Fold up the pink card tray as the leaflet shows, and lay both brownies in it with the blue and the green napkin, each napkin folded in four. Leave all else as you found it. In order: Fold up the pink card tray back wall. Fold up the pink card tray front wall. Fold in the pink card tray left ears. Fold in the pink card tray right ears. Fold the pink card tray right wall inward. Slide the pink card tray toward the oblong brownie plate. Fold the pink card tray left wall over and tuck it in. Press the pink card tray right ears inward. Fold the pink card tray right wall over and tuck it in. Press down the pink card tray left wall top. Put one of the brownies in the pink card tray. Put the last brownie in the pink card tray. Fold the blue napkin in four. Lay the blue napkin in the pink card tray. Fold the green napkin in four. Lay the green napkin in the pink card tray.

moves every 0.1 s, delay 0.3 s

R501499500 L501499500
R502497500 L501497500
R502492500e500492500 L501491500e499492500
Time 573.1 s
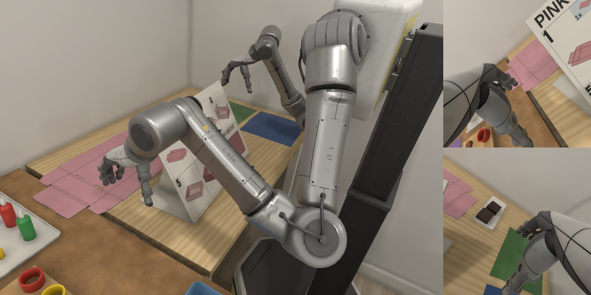C533 R525608533500600500419500559104t509490633i525612635m507613635r489613631e597625511 L458616381500600500581500441104t509510633i525388635m506387635r489387631e550606343

R501484500e501484500 L502483500e500484501
R501477500e499478500 L502476500e500478500
R502473500e495477500 L502472501e497477498
R502473501e494477500 L501473501e497477498
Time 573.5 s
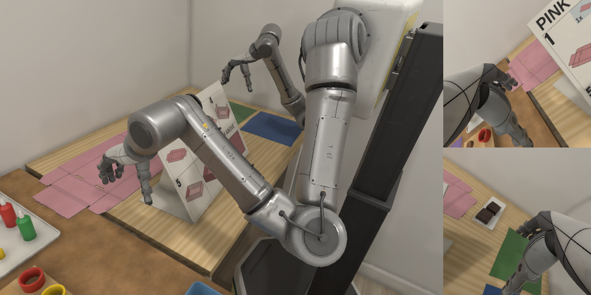C533 R525606533500600500419500559104t509490633i525612635m507613635r489613631e597624511 L457614381500600500581500441104t509510633i525388635m506387635r489387631e550605343

R501476501e497478500 L501476500e498478500
R501479500e500479500 L501479500e500479501
R502479500e500479500 L502478500e500479500
R502480500e501479500 L502479501e500479500
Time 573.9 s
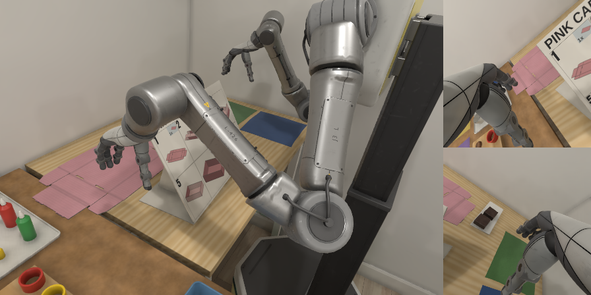C533 R525596533500600500419500559104t509490633i525612635m507613635r489613631e596615511 L458604381500600500581500441104t509510633i525388635m506387635r489387631e549595343

R502479500e500479500 L502478501e500479500
R501478500e500479500 L502478500e499479501
R501480501e501479500 L501480500e500480501
R501485501e506481499 L501485500e502482503
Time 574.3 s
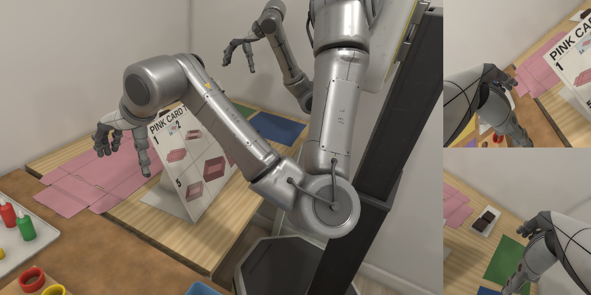C533 R525587533500600500419500559104t509490633i525612635m507613635r489613631e596606511 L458594381500600500581500441104t509510633i525388635m506387635r489387631e550586343

R502493500 L502492500e502490502
L502497500
hold
hold
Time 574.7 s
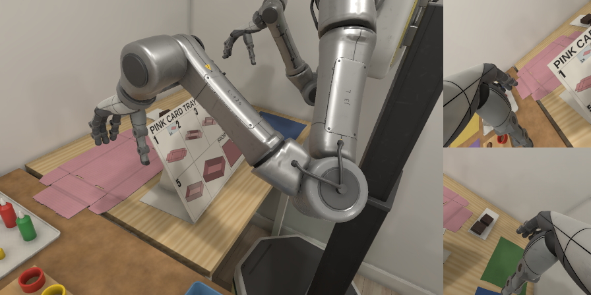C533 R524580533500600500419500559104t509490633i525612635m507613635r489613631e597597511 L457588381500600500581500441104t509510633i525388635m506387635r489387631e550578343

hold
hold
hold
hold
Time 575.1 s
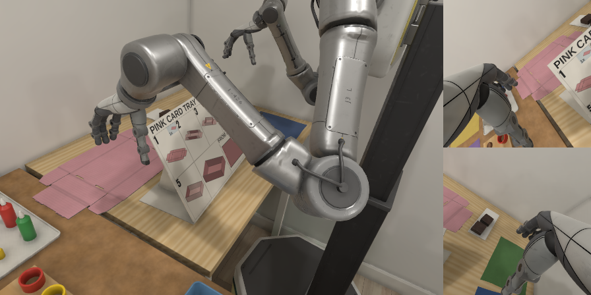C533 R524580533500600500419500559104t509490633i525612635m507613635r489613631e597597511 L457587381500600500581500441104t509510633i525388635m506387635r489387631e550577343

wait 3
Li498500500m499513501r500507501
Li495500500m499546486r499535497
Li493500500m499557464r500564471
Li494500500m501544452r500557450
Li498500500m501519465r503528448
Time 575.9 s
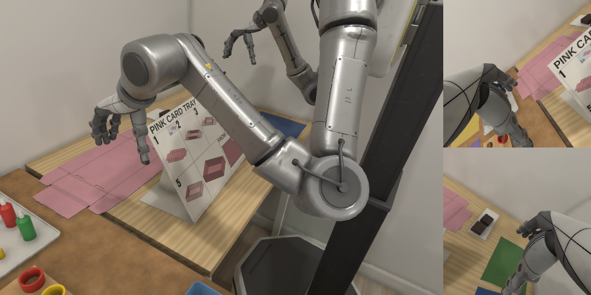C533 R525579533500600500419500559104t509490633i525612635m507613635r489613631e597596511 L458587381500600500581500441104t509510633i524387635m506391636r489389632e550577343

Li498500500m501505486
Li499500500m500502493
Lm500500495r500500497
R501499501500498500500e501499506 L501499501t501497501i500503501
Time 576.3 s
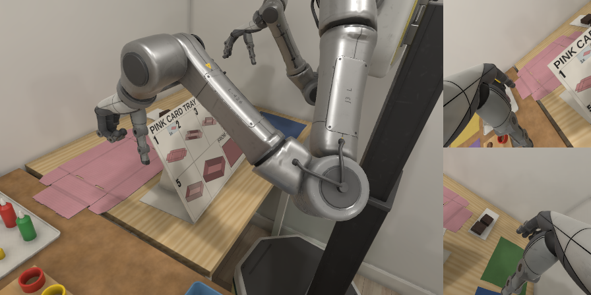C533 R525579533500600500419500559104t509490633i525612635m507613635r489613631e597596511 L458587381500600500581500441074t509510633i517388634m506453586r489457578e550577343

R499499501500494500500e503499517 L499499503499500499500t500493502i500505502m500500498r500500498
R497499501500491501500e503499522 L498499505t500498500i500501500r500500499
R496500502500489501500e502499521 L497498506498500498500t501497500i500502500
R496500501500489500500e503498524 L497499506t501498499i500504500
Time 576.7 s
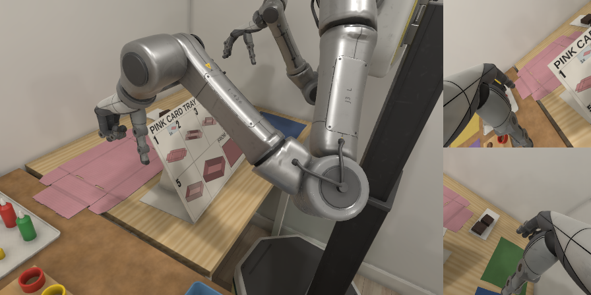C533 R524579533500600500419500558104t509490633i525612635m507613635r489613631e598596511 L457587381500600500581500441073t509510633i516389635m506453581r489457572e550577343

R496499501500489500500e504496528 L497499505499500498500t501496500i500506500
R496499501499489501500e505495530 L497499505499500498500t501496500i500505500
R497499501499490501500e506494530 L497498506498500498500t501495500i500504500
R497499501500490500500e505492531 L497499506t501495500i500505500
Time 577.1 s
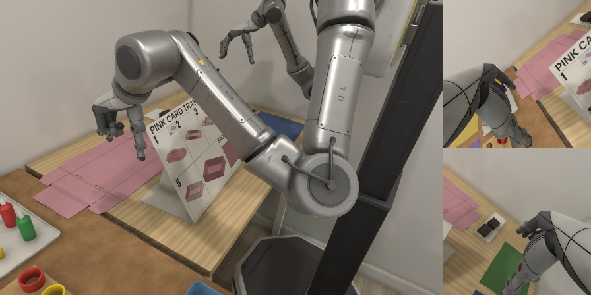C533 R522580533500600501410500544104t509490633i525612635m507613635r489613631e599596521 L456587383503600498581496441063t510503634i517395636m506453580r489457571e546577344

R496499501500489500500e505491531 L497499505499500499500t501495500i500505500
R496500501499489500500e505492527 L497499505499500498500t501495500i500505500
R496499501499490501500e503494518 L497499505498500498500t501495499i500505498
R497500501499490501500 L497499505498500498500t501495497i500505496
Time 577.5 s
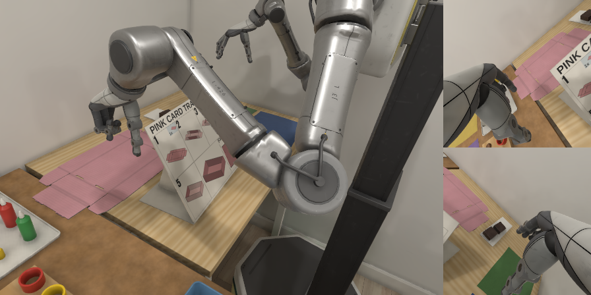C533 R520580533501600501404500529104t509490633i525612635m507613635r489613631e602593534 L454587385506600496581493441054t511497634i517402635m506453580r489457571e542576344

R497499501500489501500 L498499505499500498500t501495495i499504495
R496499502500489500500 L498498505499500498500t500491499i500508500m500500499r500499499
R496499502500490500500 L497499505t500500499i500501499m501500500r500499500
R496500501500490501500 L497499506499500499500t501498497i500502496r500500501
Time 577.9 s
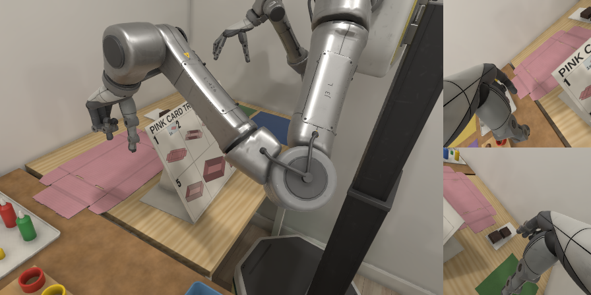C533 R518580534500600500401500514104t509490633i525612635m507613635r489613631e603591542 L452587387509599493580489441043t512490632i517409632m506453580r489457571e538575344

R497500501500489501500 L497499506499500498500t501499495i500501495m500500501
R497500501499489500500 L497498505498500498500t502495493i500503495
R496499501499490500500 L497499505498500498500i500504496
R497499501500492500500 L498499504i500504497
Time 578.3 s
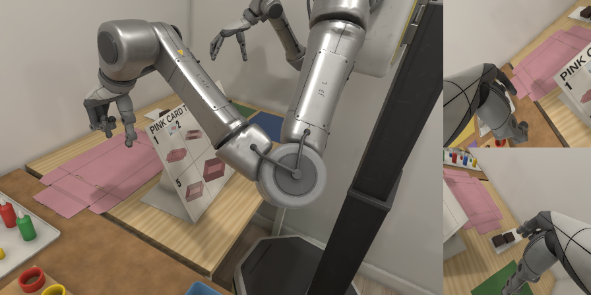C533 R515580534500600500400500498104t509490633i525612635m507613635r489613631e603589546 L450588389511599492580486442036t513486628i516413629m507453580r489457571e534574345

Lt500499499i500504499
R501499500500499501500 Lt500498500
hold
Lt500497500
